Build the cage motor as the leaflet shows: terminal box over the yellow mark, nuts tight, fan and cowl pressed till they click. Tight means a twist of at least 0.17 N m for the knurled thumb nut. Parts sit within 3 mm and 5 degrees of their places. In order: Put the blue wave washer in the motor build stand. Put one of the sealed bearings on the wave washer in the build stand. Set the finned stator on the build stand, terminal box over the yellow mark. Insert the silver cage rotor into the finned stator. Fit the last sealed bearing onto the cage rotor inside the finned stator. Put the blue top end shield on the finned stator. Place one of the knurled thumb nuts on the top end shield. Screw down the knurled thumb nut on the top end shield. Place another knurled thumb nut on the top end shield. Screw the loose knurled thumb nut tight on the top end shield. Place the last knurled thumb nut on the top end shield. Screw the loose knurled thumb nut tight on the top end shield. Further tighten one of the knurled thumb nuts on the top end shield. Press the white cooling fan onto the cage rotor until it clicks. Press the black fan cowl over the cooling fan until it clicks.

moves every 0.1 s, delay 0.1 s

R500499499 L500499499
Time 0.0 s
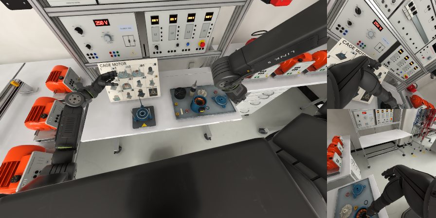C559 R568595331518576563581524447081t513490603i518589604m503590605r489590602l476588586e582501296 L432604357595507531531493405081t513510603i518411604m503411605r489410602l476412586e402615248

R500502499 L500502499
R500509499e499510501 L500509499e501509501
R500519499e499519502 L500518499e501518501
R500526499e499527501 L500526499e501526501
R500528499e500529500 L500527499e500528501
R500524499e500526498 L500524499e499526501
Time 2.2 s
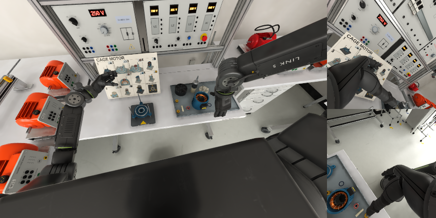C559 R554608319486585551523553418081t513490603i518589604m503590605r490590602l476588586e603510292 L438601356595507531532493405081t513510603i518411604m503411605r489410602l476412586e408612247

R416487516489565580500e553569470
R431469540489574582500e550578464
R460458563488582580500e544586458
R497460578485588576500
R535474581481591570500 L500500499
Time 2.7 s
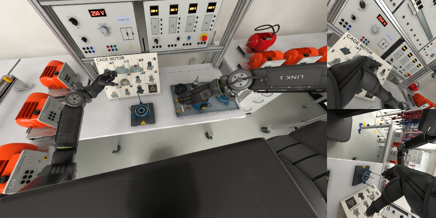C559 R529597335465562570410498457081t513490603i518589604m503590605r490590602l476588586e621538279 L438601356595507531532493405081t513510603i518411604m503411605r489410602l476412586e408612247

R566497571477590562500e515592449
R585524551472586554500e505587448
R589548527468580546500e496581451
R581564503466570538500e489569457
R565569485467560531500e486557464
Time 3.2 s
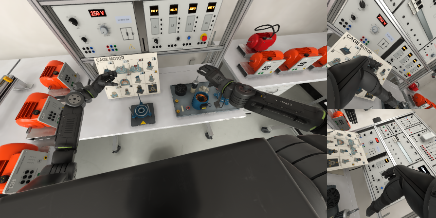C559 R559606356500576565453443567081t513490603i518589604m503590605r490590602l476588586e623570260 L438601356595508531532493405081t513510603i518411604m503411605r489410602l476412586e408612247

R548565475470548524500e485546471
R531553473475536518500e486535478
R518537477482524512500e489524485
R509521485489514506500e493514492 L500499499
hold
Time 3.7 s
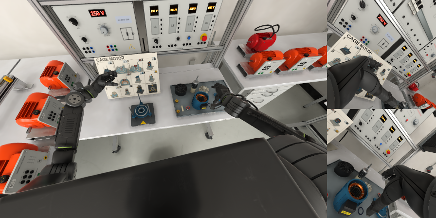C559 R573627347503593536507464593081t513490603i518589604m503590605r490590602l476588586e618584251 L438601356595507531532493405081t513510603i518411604m503411605r489410602l476412586e408612247

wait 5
R500499498
hold
hold
hold
hold
R499499499 B505497499
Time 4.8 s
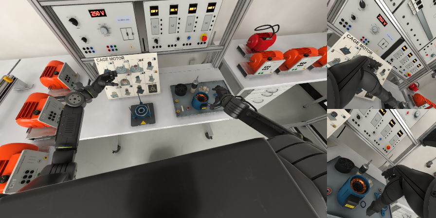C559 R573628346503594534509466594081t513490603i518589604m503590605r490590602l476588586e618584251 L438601356595507531532493405081t513510603i518411604m503411605r489410602l476412586e408612247

B515489496
B528480492
B539473490
B546469488
B546468488
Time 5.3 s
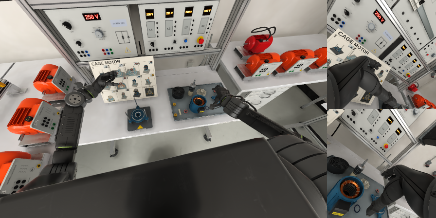C560 R577629350504594534509466593081t513490603i518589604m503590605r490590602l476588586e622586258 L442602362595507530531493405081t513510603i518411604m503411605r489410602l476412586e413614257

R500499499 B541471489
B531478492
B518488495
hold
hold
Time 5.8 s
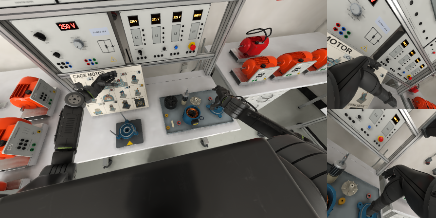C560 R571627346503594534508466594081t513490603i518589604m503590605r490590602l476588586e615583249 L436600356595508531532493405081t513510603i518411604m503411605r489410602l476412586e405611245

hold
hold
hold
hold
hold
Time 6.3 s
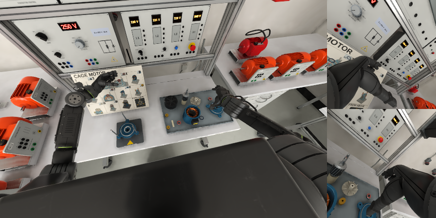C560 R574629345503594534509466594081t513490603i518589604m503590605r490590602l476588586e619586250 L439603355595508531532493405081t513510603i518411604m503411605r489410602l476412586e409614246

hold
hold
hold
hold
hold
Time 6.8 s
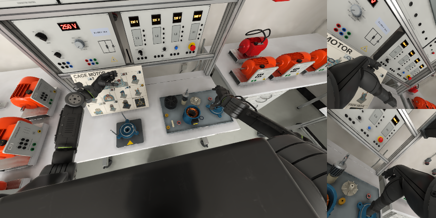C560 R574629344503594534509466594081t513490603i518589604m503590605r490590602l476588586e619586249 L439603355595507531532493405081t513510603i518411604m503411605r489410602l476412586e409614246

hold
Rm500499500
Ri498500500m500487500r500493501l500499501
Ri497500500m500460488r500468497l501483506
Ri496500500m501453471r501447476l505456499
Ri497500500m502463460r502454458l506447476
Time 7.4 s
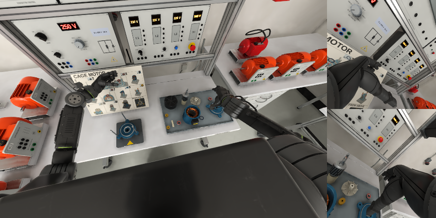C560 R574629344503594534509466594074t513490603i516589604m503563601r490570602l477578590e618586249 L439603355595507531532493405081t513510603i518411604m503411605r489410602l476412586e409614245

Rm502484468r502475460l504464460
Ri499500500r501495478
Rl500500485
Rr500500496l501500496
R499502498499500500500t500505501i500494501r500500496l500500498 L495498495500501504500
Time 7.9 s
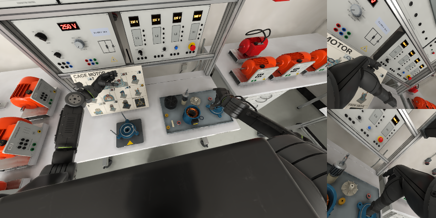C560 R574629344503594534509466594061t513489603i513589604m505537563r492534559l482533552e618586249 L439603354595507531532493405081t513510603i518411604m503411605r489410602l476412586e409614245

R499505497498499500500t500509500i500489498l500500498 L487497488499502511500
R498509496496498500500t500512495i500489495 L480495480498504517500
R497511495495497500500t500513489i500489488 L475494476498505521500
R497513494494497501500t500512487i500490488 L474493474499505523500
R497514494494497501500t500510491i500491492 L473494475500505523500
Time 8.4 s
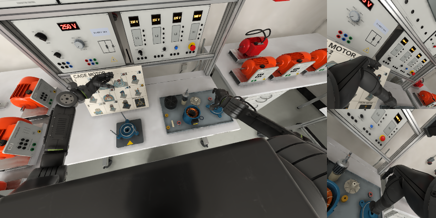C560 R573632343503595530507470595037t513505597i513572597m505537562r492533556l482533550e619585250 L432602349593525527529497404081t513510603i518411604m503410605r489410602l476412586e399608241

R497515494494497501500t500507498i500494499m500500499r500500499l500500499 L474494475501505523500
R497516494494497500500t500499500i500500499m499500500r500501500l501500500 L474494475501506523500
R497517494493496500500t500503499i500498499m499500500 L475494474501506523500
R497517494493496500500t500501498i500500499m500500501 L475493474502505523500
R497517493493496500500 L475494474503505523500
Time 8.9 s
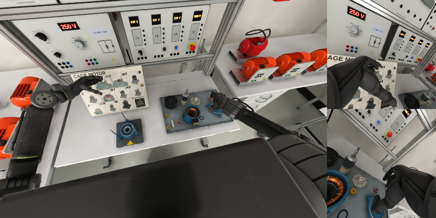C560 R572639341501598521502479598026t513512592i513566591m505537562r492534555l483533550e619585252 L422601339582553522522506403081t513510603i518411604m503410605r489410602l476412586e389599233

R496517493493497500500 L475495474504505523500
R496517493493497500500 L475495474504505523500
R497518494493497500500 L475495474505505523500
R497517494493497500500 L475495474505505523500
R497517495494496500500 L476495473506505523500
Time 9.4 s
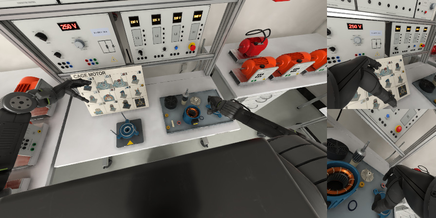C560 R570646338500599512498488599026t513513590i513566591m505537563r492534556l483533550e619585255 L411600329562575521512518402081t513510603i518411604m503410605r489410602l476412586e382590224

R497516495494497500500 L476495473507505522500
R497515495495497500500 L476495473508505522500
R498513495495498500500 L476496473508505521500
R498513496496498500500 L476496473509505521500
R498512496497498500500 L476496473509505521500
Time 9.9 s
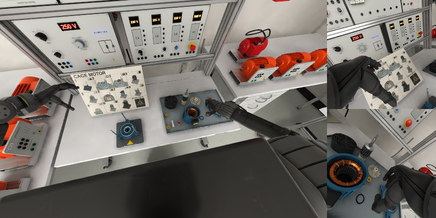C560 R569653336500600504494496600026t513513590i513566591m505537563r492534556l483533550e618587257 L400598319538588527499530405081t513510603i518411604m503410605r489410602l476412586e382586212

R499511497497498500500 L476497473510504521500
R499509497 L476497473510504520500
R500508498498499500500 L477498474510504519500
R500507498 L481498478508503516500
L488499486505502510500
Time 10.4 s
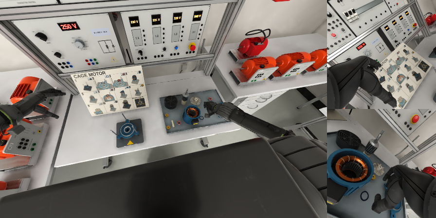C560 R569657335500600500492500600026t513513590i513566591m505537563r492534556l483533550e617589257 L390597309515591538483540410081t513510603i518411604m503410605r489410602l476412586e388591202

hold
hold
hold
hold
hold
hold
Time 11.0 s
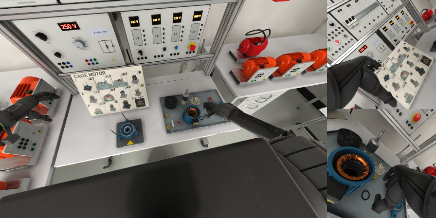C560 R569658335500600500492500600026t513513590i513566591m505537563r492534556l483533550e616589257 L387597307510591541479542412081t513510603i518411604m503410605r489410602l476412586e389592200

L501499498
hold
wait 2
R500510499e497504501
R501522499
R501532499
